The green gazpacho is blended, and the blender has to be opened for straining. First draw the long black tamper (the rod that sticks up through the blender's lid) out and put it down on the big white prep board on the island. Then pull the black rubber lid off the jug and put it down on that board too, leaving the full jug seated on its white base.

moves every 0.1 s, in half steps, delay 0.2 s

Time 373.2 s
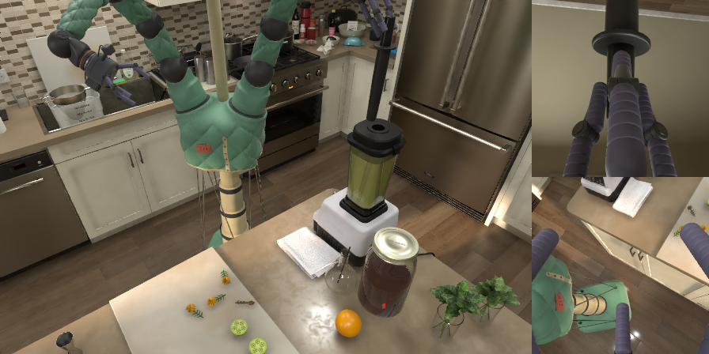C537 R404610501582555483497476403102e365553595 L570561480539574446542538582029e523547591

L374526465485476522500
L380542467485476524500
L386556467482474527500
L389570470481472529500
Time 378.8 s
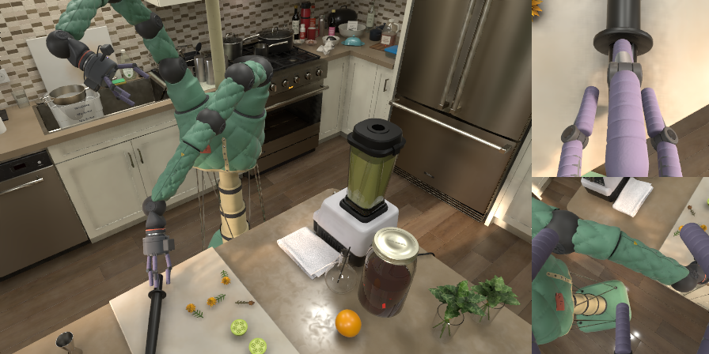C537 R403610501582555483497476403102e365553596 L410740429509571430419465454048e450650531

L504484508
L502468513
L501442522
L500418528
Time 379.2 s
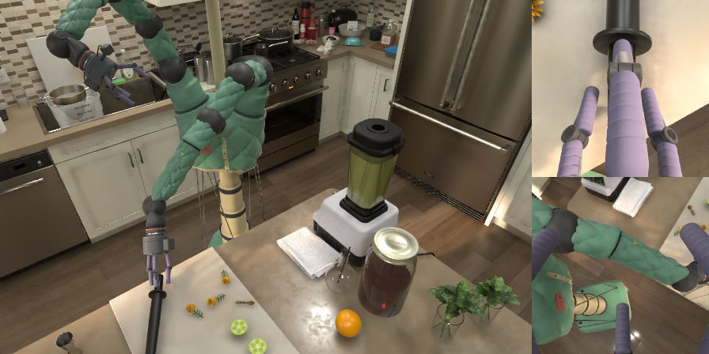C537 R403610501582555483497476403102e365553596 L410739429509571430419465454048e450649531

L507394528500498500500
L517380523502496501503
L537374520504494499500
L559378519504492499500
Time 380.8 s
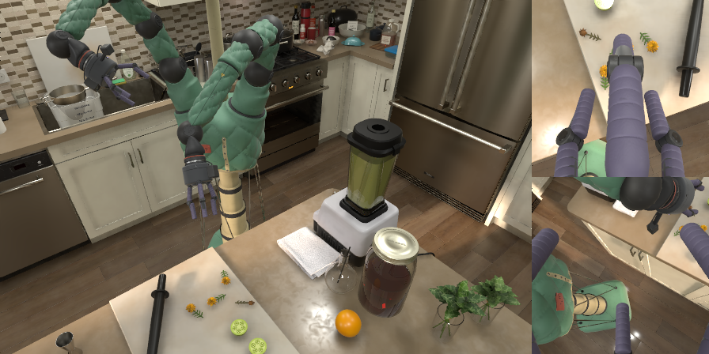C537 R403610501582555483497476403102e365553596 L455678446518575436428466440057e484590547

L617404534504488499500
L617406534504488499500
L617406534504488501500
L618404532506488502500
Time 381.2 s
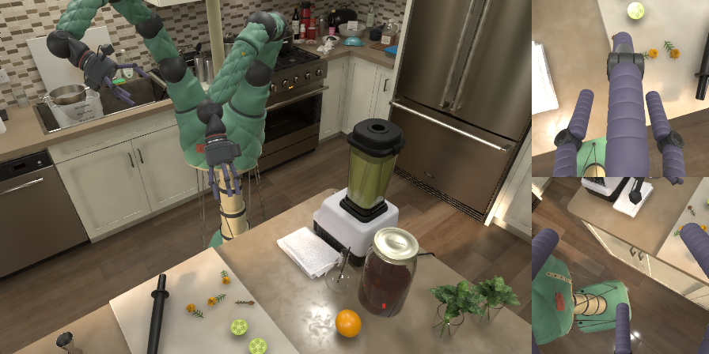C537 R403610501582555483497476403102e365553596 L473664451521577439432467435060e495579556

L618404532506488502500
L617404534506488502504
L615404534504490501500
L615404534504490501505
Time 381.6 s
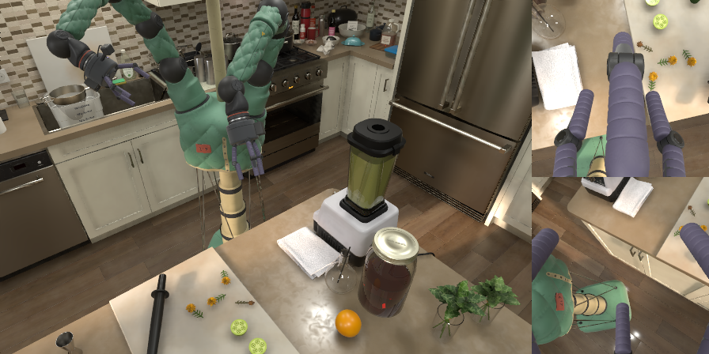C537 R403610501582555483497476403102e365553596 L491649456524578442437468430060e504570566

L615404534504490499500
L614404533506488500500
L614406533506488502500
L613410535504488501503
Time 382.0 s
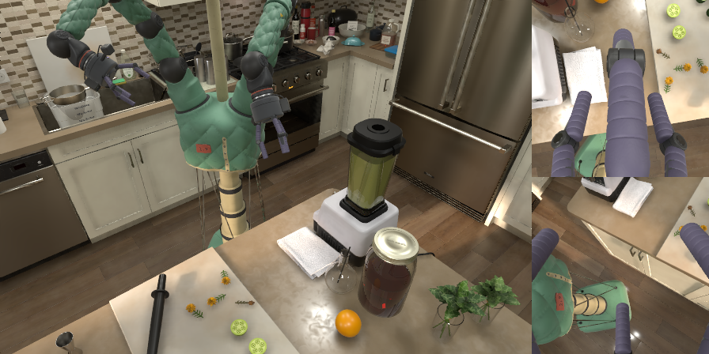C537 R403610501582555483497476403102e365553596 L509634461526580445441469426065e512564576

L617418536504488501500
L619428537504490501500
L622444538504488501500
L626456540504488501503
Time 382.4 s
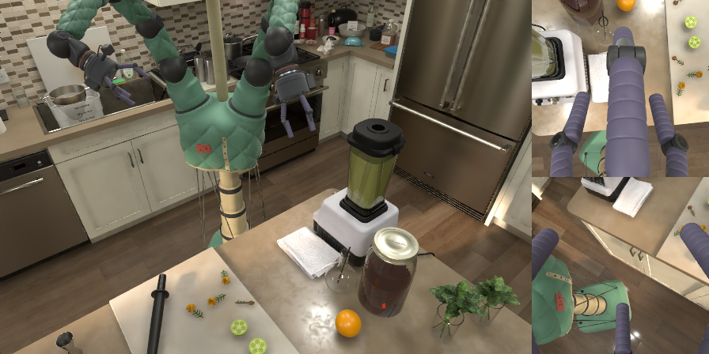C537 R403610501582555483497476403102e365553596 L528621466529581449446470421068e516559583

L628474540504488501500
L632490542504490501500
L627504542504490501500
L619510541504490501500
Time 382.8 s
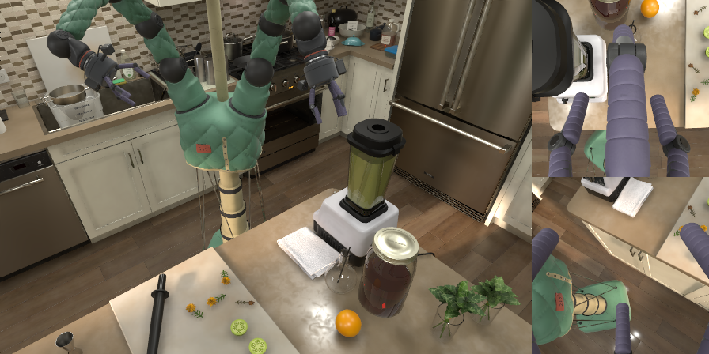C537 R403610501582555483497476403102e365553595 L548615472531583453451471418071e519557587

L595512532
L568508525502494501500
L537504516
L516500508
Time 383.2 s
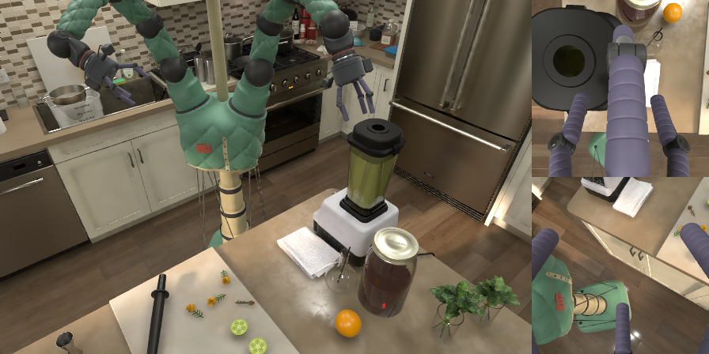C537 R403610501582555483497476403102e365553595 L566617477532584456455472415071e522556588

hold
hold
hold
L502502501
L505512498
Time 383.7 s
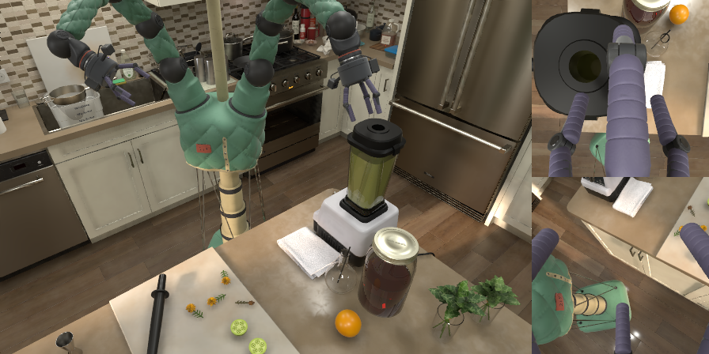C537 R403610501582555483497476403102e365553595 L569617478532584457456473414071e522557588

L510526489
L515540482
L517548476
L519550477
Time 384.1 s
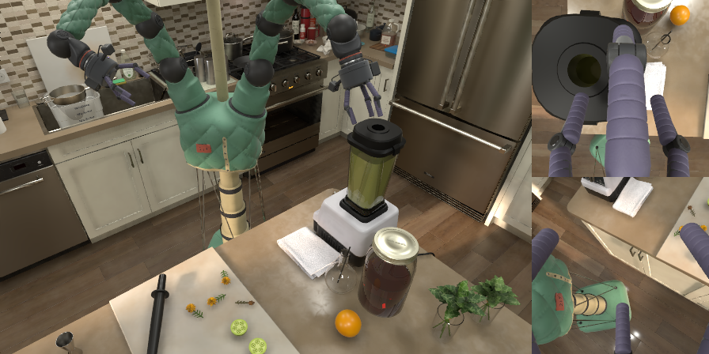C537 R403610501582555483497476403102e365553595 L571621477532584457456473414071e523558585

L518546479
L516540480
L512530485
L508520490
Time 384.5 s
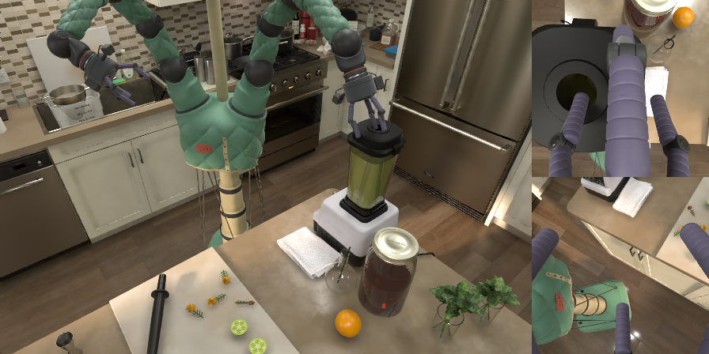C537 R403610501582555483497476403102e365553596 L574629473532584457456473414071e525560580

hold
hold
hold
L499498504499500497460
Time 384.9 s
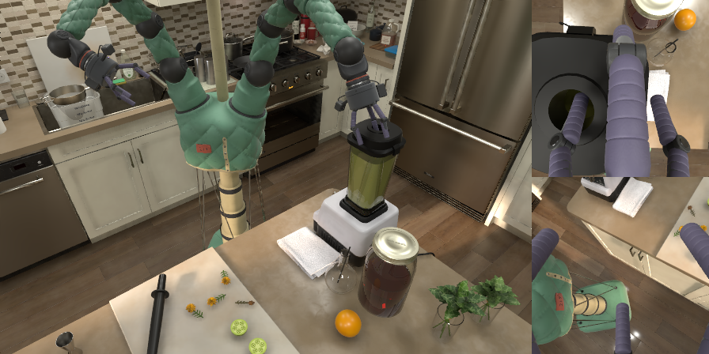C537 R403610501582555483497476403102e365553596 L575632471532584457456473414071e526562578

L499498504499500497460
L499496504500500500460
hold
L499496504500500500460
L497496501500500500460
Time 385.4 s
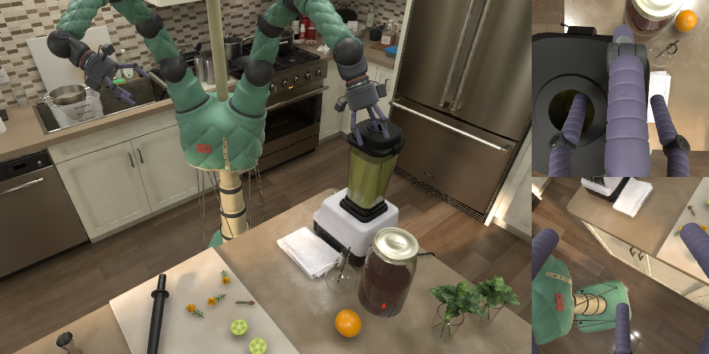C537 R403610501582555483497476403102e365553596 L575632471533584456456473414070e526562578

L498496499500502500490
L499492502500502500490
L499488502498502499490
L497480501
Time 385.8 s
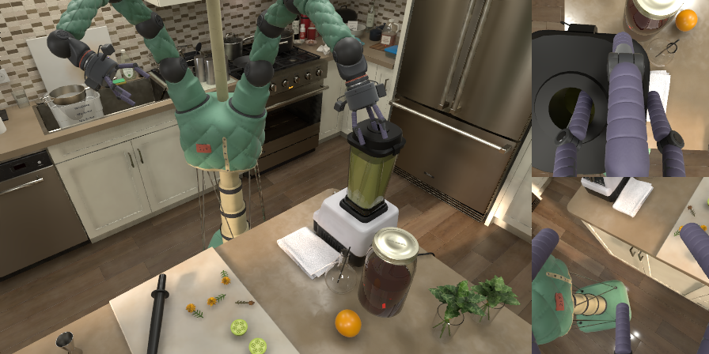C537 R403610501582555483497476403102e365553595 L575632471533584457457473414059e526562578

L497474503
L497468503
L496460505
L495464507
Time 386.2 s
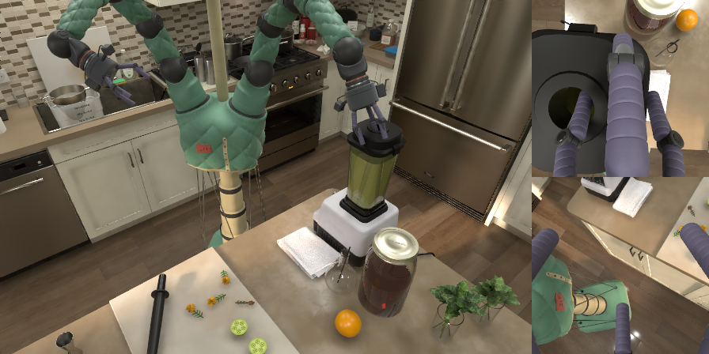C537 R404610501582555483497476403102e365553595 L575632471533584458458473414059e526562578

L497480508
R499498502 L499484504
hold
hold
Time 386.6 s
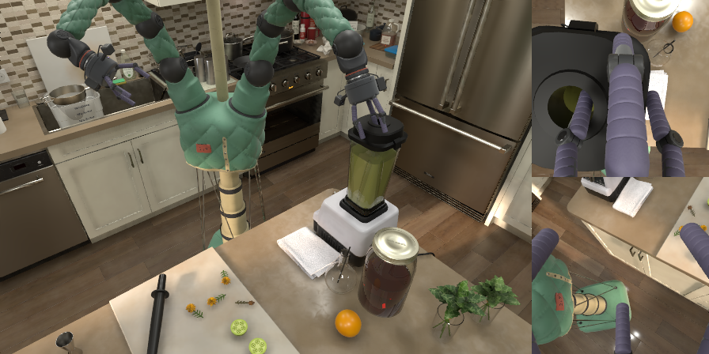C537 R403610501582555483497475403102e365553596 L574627472533584456456472414058e525560580

hold
hold
hold
L499486504
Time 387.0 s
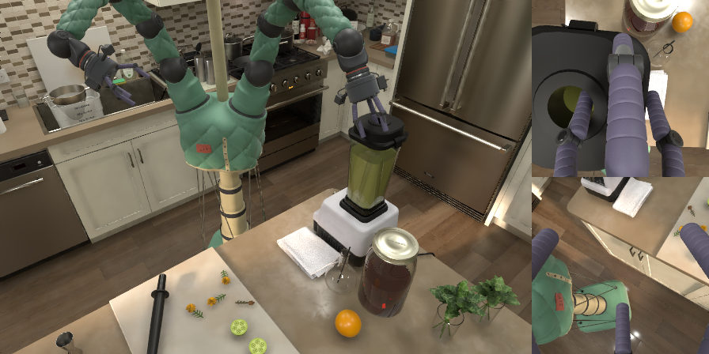C537 R403610501582555483497476403102e365553595 L574627471533584456456472414058e525560580

L495474502
L487456500
L474446497500502500500
L442450490502504501500
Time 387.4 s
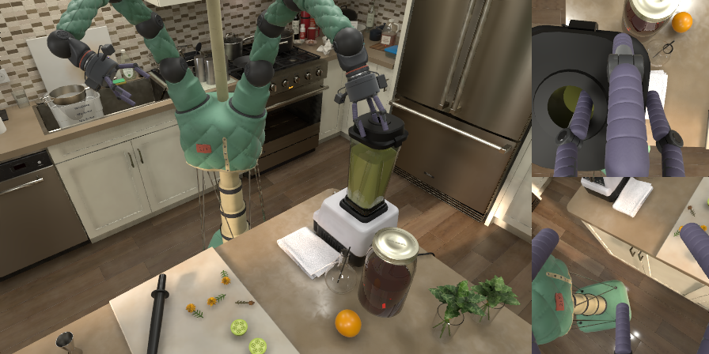C537 R403610501582555483497476403102e365553595 L574625472533584456456472414058e525560580

L411464480502506501500
L384480473502508501500
L369492469500510500500
L363502467500510500500
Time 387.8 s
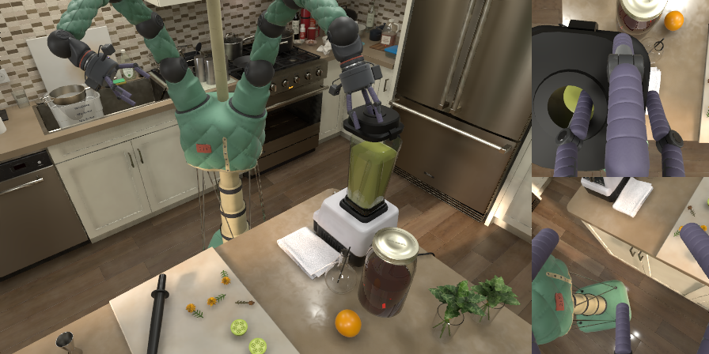C537 R404610501582555483497476403102e365553595 L567618470532584456455473415058e523559580

L362510469500512500500
L366522470502512501500
L371534470502512501500
L377548470500510500500
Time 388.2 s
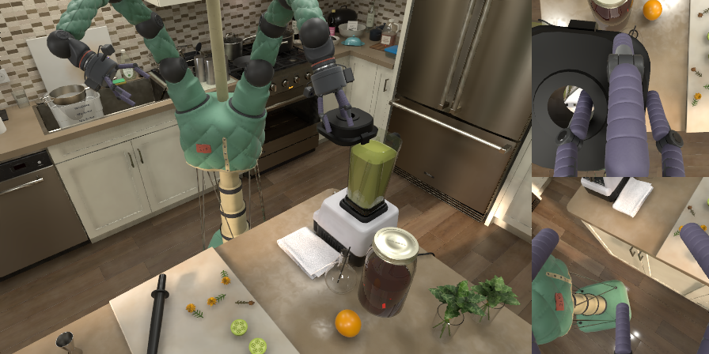C537 R403610501582555483497476403102e365553595 L547619464530584455451473417058e520559579

L381560471500510500500
L386572473500510500500
L390582475501512503500
L394590476502512501500
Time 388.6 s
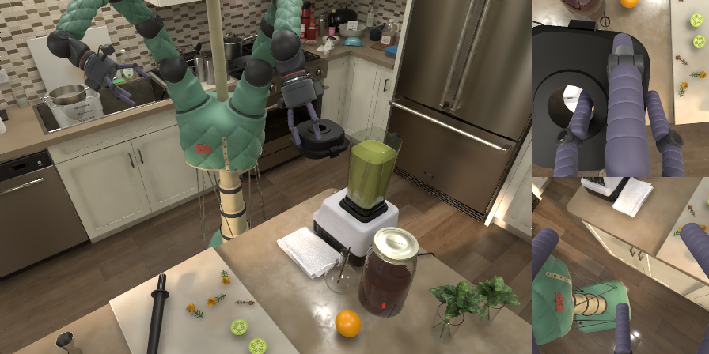C537 R403610501582555483497476403102e365553596 L527626458527584454446474420058e516561573

L396594477500512500500
L396596477500510500500
L397596478499510502500
L396596477499510502500
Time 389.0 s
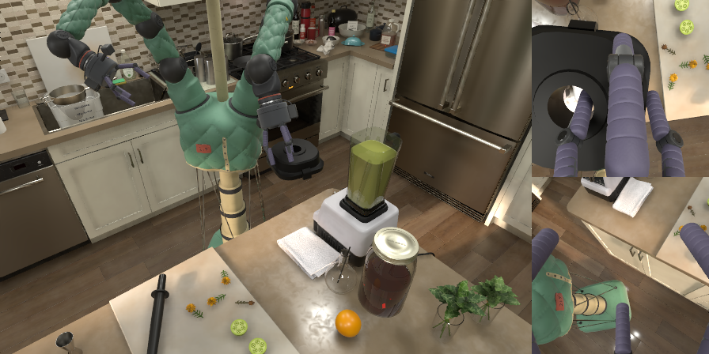C537 R403610501582555483497476403102e365553596 L509640454524585453441474423058e511565566

L397598478502510501500
L396598477500512500500
L398598476500512500500
L397598478500512500500
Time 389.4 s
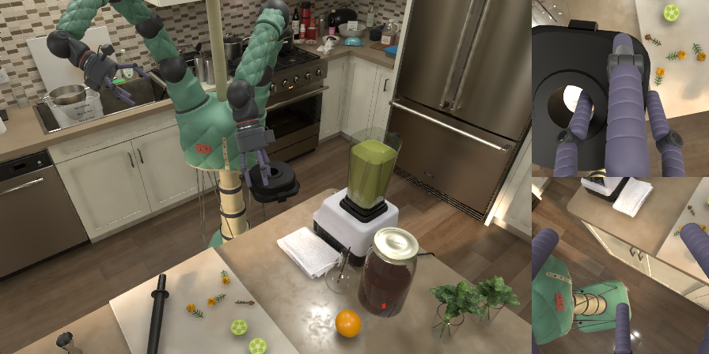C537 R403610501582555483497476403102e365553596 L493656449521585452438474426058e505572557

L397596478500510500500
L397596478500510500500
L397596478499510502500
L398596476499510502500
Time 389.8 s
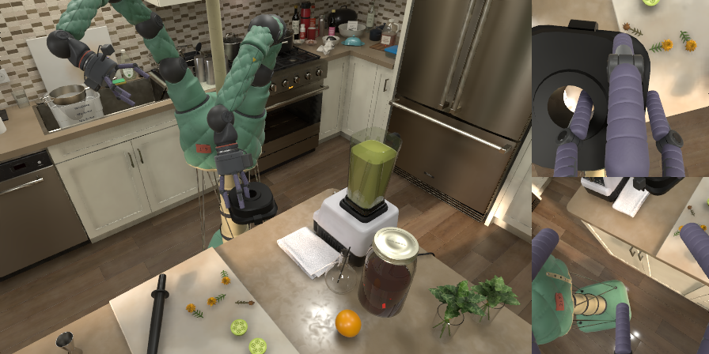C537 R403610501582555483497476403102e365553596 L476672445518585451433475430058e496581547

L398598476501510503500
L398598476500512500500
L398596476500512500500
L398596476500512500500
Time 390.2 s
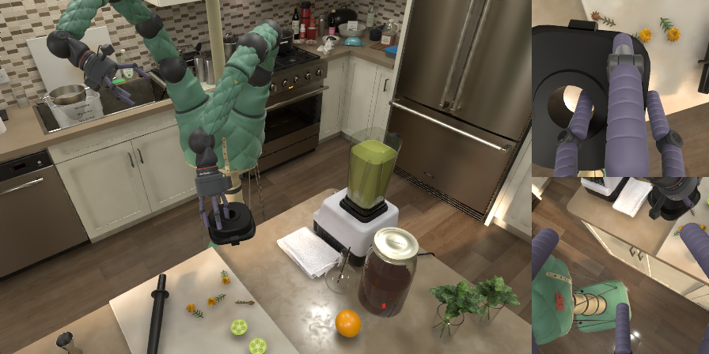C537 R403610501582555483497475403102e365553596 L460688440515586451430475434058e486592538

L400596476499510502500
L408596479499510502500
L420596481499508502500
L435594485500506500500
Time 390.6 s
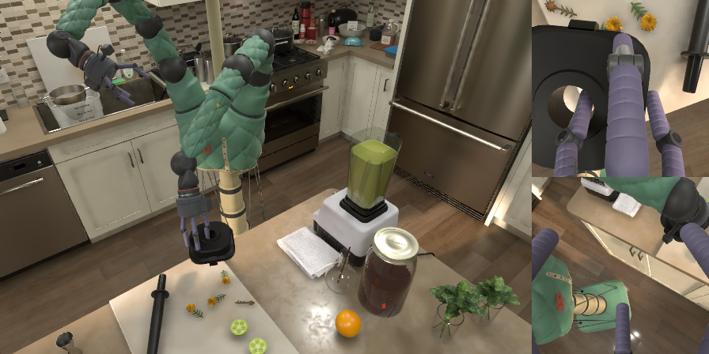C537 R403610501582555483497475403102e365553596 L443705436512586451426475438058e475606531

L449594488500506500500
L467592492
L480588497
L492576499
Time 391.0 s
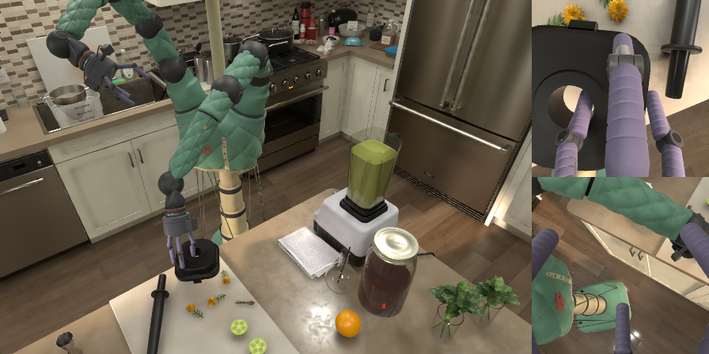C537 R403610501582555483497475403102e365553596 L431721433510586451424475441058e466622526

L498560499
L502542501
L502524501
L503512503
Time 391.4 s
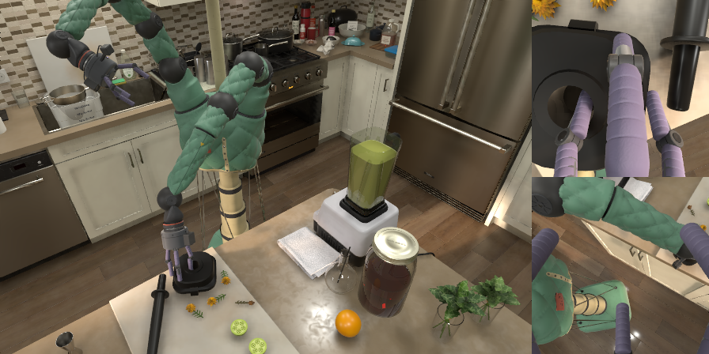C537 R403610501582555483497476403102e365553596 L428734432509586451423475441058e462634525

hold
hold
hold
hold
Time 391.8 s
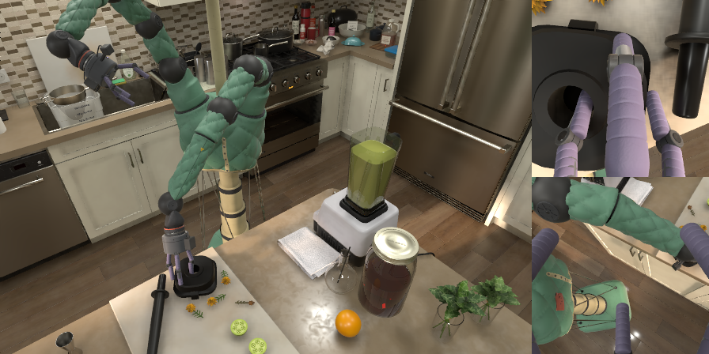C537 R403610501582555483497476403102e365553596 L428738432509586451423475441058e462637525

hold
L508498503
hold
hold
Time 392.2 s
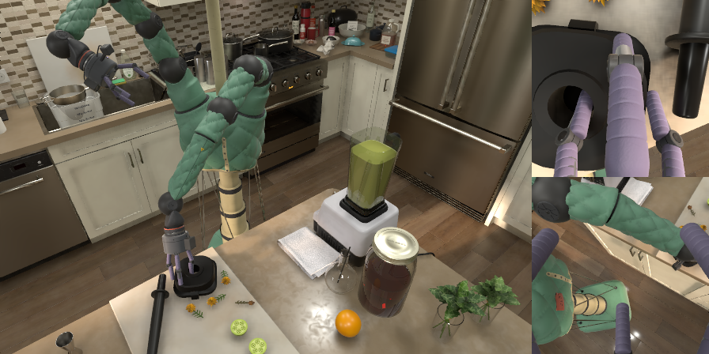C537 R403610501582555483497476403102e365553596 L428738432509586451423475441058e462637525

hold
hold
hold
hold
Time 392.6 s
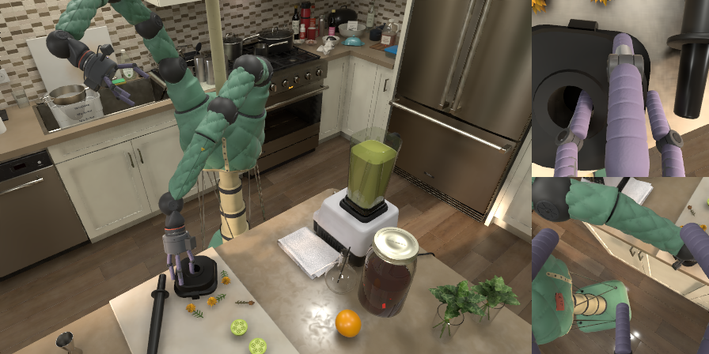C537 R403610501582555483497476403102e365553596 L429738432509587451423475441058e462637525

L504498501498500499512
hold
hold
hold
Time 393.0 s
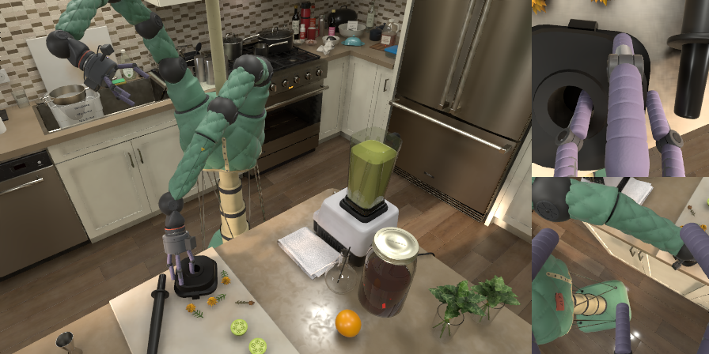C537 R403610501582555483497476403102e365553596 L429738432510587451423475441058e462637525

hold
hold
L501494504
L501486509
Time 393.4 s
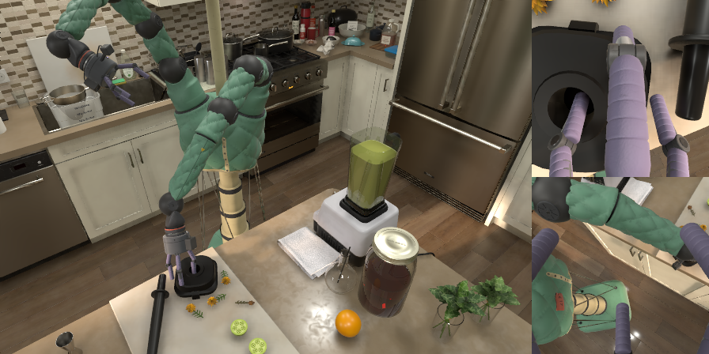C537 R403610501582555483497476403102e365553596 L429738432510586451423475441070e462637525

L499472515
L498454523
L497436531
L496422541
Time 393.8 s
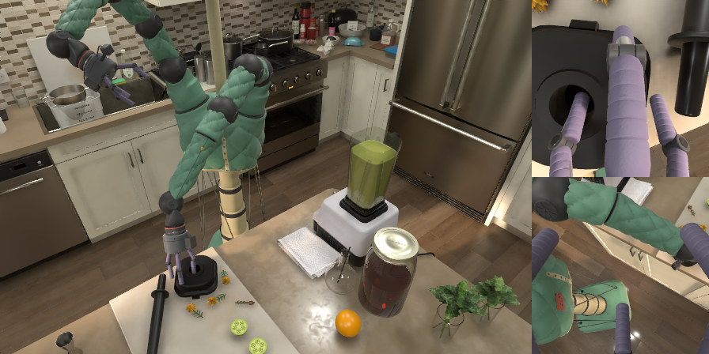C537 R403610501582555483497476403102e365553596 L429737433510586450423475441070e462636525

L496408547
L493398553
L492390557
L491384559
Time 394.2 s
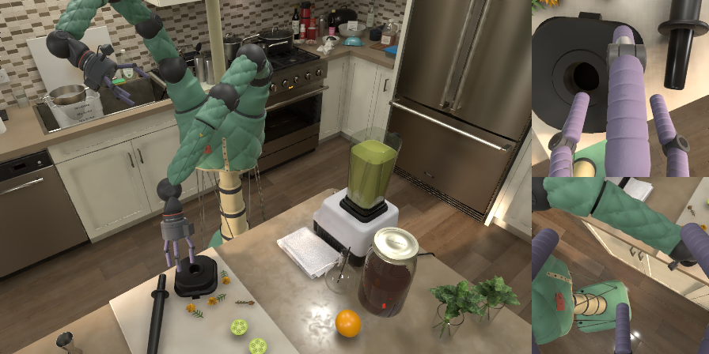C537 R403610501582555483497476403102e365553596 L428726438510586450423475442070e464625529

L491386559
L493396553
L494414545
L498436533
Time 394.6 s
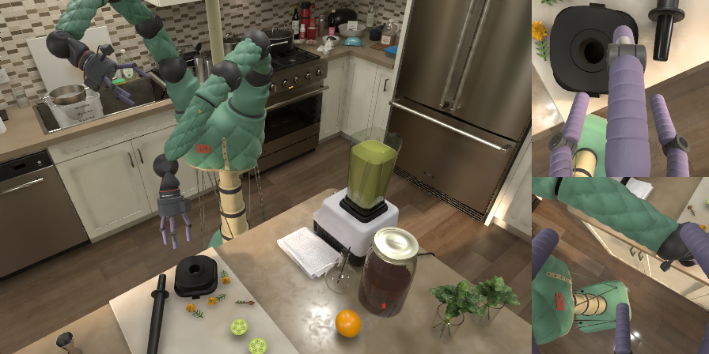C537 R403610501582555483497476403102e365553596 L426709447510586450423474441070e466609535

L498456523
hold
L502488507
hold
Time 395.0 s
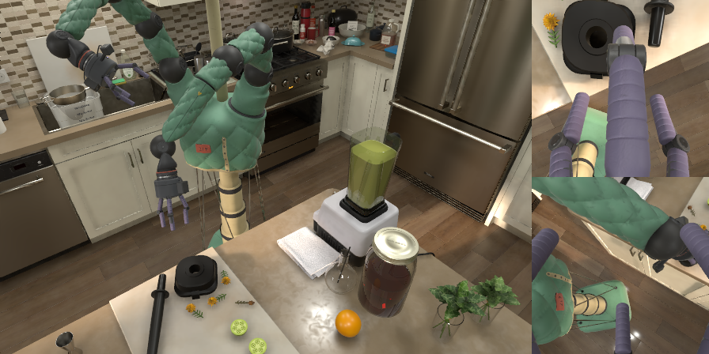C537 R403610501582555483497476403102e365553596 L425697453510586450423475441070e468600540

hold
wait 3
L502494501
hold
hold
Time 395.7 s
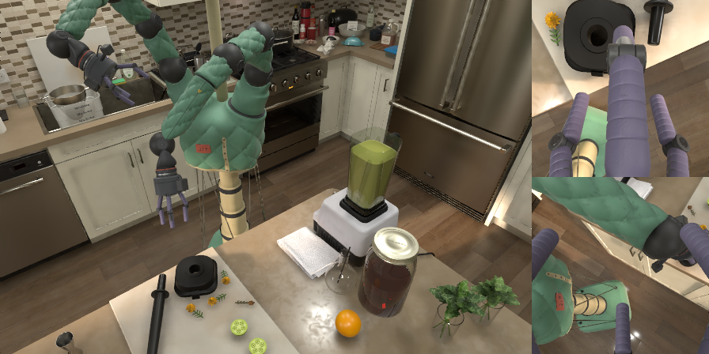C537 R403610501582555483497476403102e365553596 L425696453510586450423475441070e468599541

hold
hold
hold
hold
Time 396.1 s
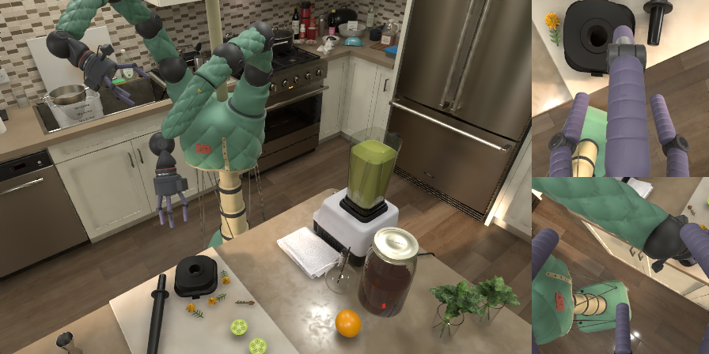C537 R403610501582555483497476403102e365553596 L425696453510586450423475441070e468598541

hold
hold
hold
hold
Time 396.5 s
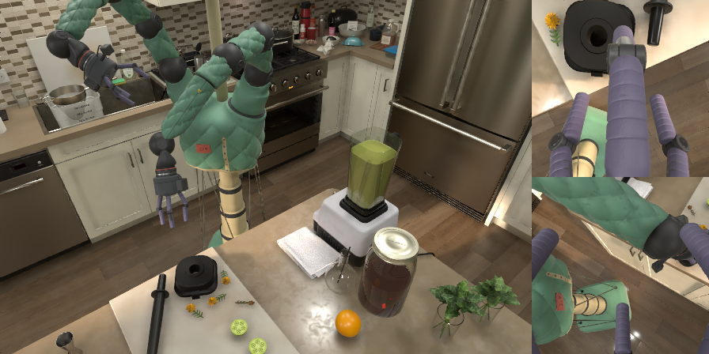C537 R403610501582555483497476403102e365553596 L425696453510586450423475441070e468598541

done
